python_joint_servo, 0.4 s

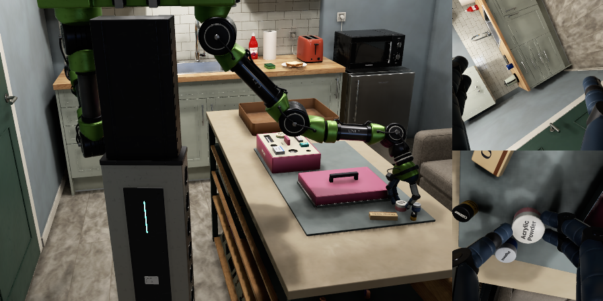R joints 89 35 51 -35 -65 -116, 32 -849 38, 0 0 -100, 81 59 0, 32, tips 0 -25 145, 12 23 147, -12 24 147. L joints 26 -3 141 0 -109 -48, 500 350 307, 89 -10 -45, -36 45 -82, 126, tips 0 75 145, 12 -74 147, -12 -74 147. Torso joints 747. Base. Camera -1432 -330 827, 92 5 -38, 5 -100 -2
right.servo_j([1.558, 0.614, 0.883, -0.617, -1.128, -2.021])
right.gripper.move(0.032)
right.move_thumb(0.000, -0.025, 0.145)
right.move_index(0.012, 0.023, 0.147)
right.move_middle(-0.012, 0.024, 0.147)
left.servo_j([0.456, -0.049, 2.469, 0.005, -1.902, -0.831])
left.gripper.move(0.126)
left.move_thumb(0.000, 0.075, 0.145)
left.move_index(0.012, -0.074, 0.147)
left.move_middle(-0.012, -0.074, 0.147)
torso.move(0.747)
base.move(0.000, 0.000, 0.000)

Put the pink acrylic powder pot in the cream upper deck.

right.servo_j([1.549, 0.583, 0.991, -0.599, -1.192, -2.069])
right.gripper.move(0.015)
right.move_thumb(0.000, -0.016, 0.142)
right.move_index(0.012, 0.016, 0.145)
right.move_middle(-0.012, 0.017, 0.144)
left.servo_j([0.457, -0.049, 2.468, 0.006, -1.902, -0.832])
